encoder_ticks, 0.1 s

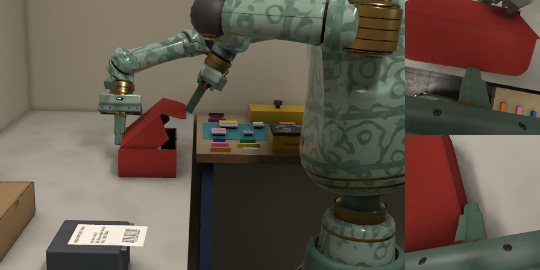R joints 85 20 -94 50 131 -77 -48, 616 -116 858, -1 42 -91, 100 5 1, 0. L joints 101 -12 -103 94 97 -104 144, 430 -124 951, 49 2 -87, 4 -100 0, 0. Torso joints 311. Base. Camera 335 1368 1260, 4 -97 -25, -100 -5 2
3018,2275,976,2619,3543,1175,1500,0,3202,1916,874,3116,3147,868,3689,0,311,0,0,2048

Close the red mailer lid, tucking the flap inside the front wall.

3011,2274,974,2619,3540,1182,1500,0,3165,1924,869,3076,3121,897,3637,0,311,0,0,2048
